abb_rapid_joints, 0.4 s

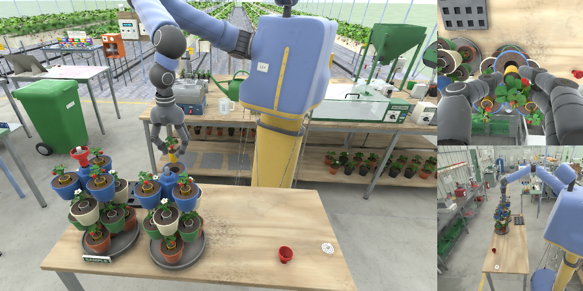R joints 117 23 -118 96 -71 23 41, 808 -87 437, 0 -1 -100, -50 87 0, 23, tips 0 -23 177, 15 23 178, -15 24 178. Torso joints 934. Base. Camera 1279 433 895, -70 -47 -54, -56 83 1
MoveAbsJ [117.2,22.7,-117.9,95.9,-71.3,22.9,41.1], vmax, fine, tool0;
g_MoveTo 23.3;
Set_thumb [0.0,-22.6,176.7];
Set_index [15.2,22.7,178.2];
Set_middle [-15.2,23.7,177.7];
Set_torso [933.5];
Set_base [0.0,0.0,0.0];

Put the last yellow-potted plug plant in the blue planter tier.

MoveAbsJ [116.8,22.4,-117.7,95.6,-70.9,22.4,41.2], vmax, fine, tool0;
g_MoveTo 8.7;
Set_thumb [0.0,-16.6,174.8];
Set_index [15.2,17.0,176.4];
Set_middle [-15.2,19.9,176.3];
